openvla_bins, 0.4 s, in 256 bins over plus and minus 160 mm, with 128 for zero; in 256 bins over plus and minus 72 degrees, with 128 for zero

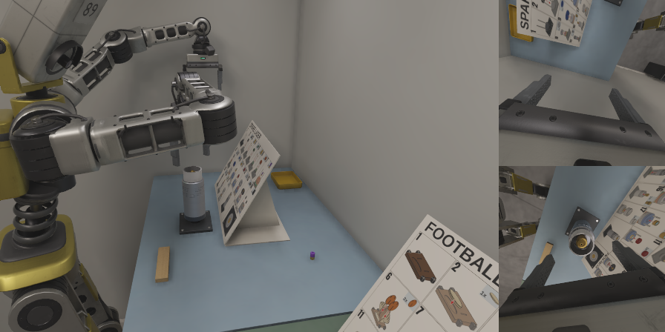R -168 -28 948, -1 94 35, 61 -28 75, 109. L -170 -289 1198, -1 94 35, -97 8 -23, 110. Base. Camera 1397, 1 -93 -35

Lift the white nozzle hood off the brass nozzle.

127 159 141 128 128 128 174 128 128 128 128 128 128 255 128 128 128
